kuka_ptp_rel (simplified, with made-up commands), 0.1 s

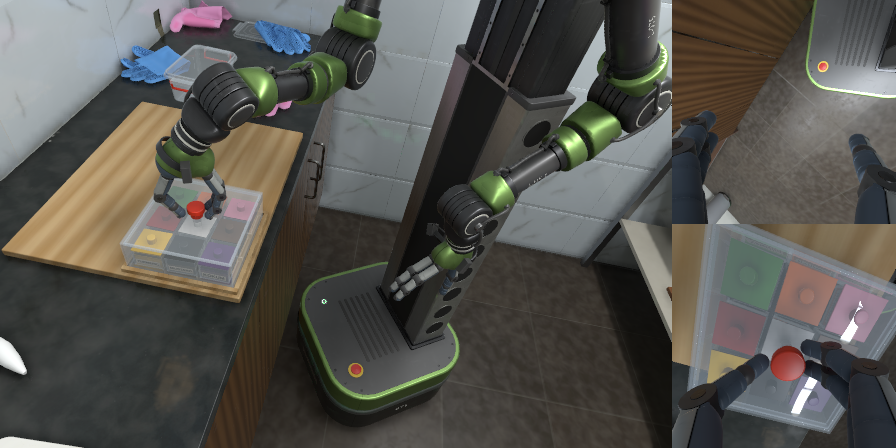R joints -33 16 89 -26 -75 -139, 549 31 964, -1 -1 -100, -99 14 1, 31, tips 0 -24 145, 12 25 147, -12 25 146. L joints 2 -50 111 -1 -80 -2, 122 222 787, 38 0 -93, -93 0 -38, 126, tips 0 75 145, 12 -74 147, -12 -74 147. Torso joints 746. Base. Camera 597 633 1537, -35 -61 -71, -91 39 12

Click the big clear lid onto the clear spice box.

R: PTP_REL {A1 0.03, A2 0.06, A3 -0.12, A4 0.01, A5 0.07, A6 0.00}
R: GRIP(39.7)
R: SET_index({index_x 0.0, index_y -2.0, index_z 0.0})
R: SET_middle({middle_x 0.0, middle_y -1.0, middle_z 0.0})
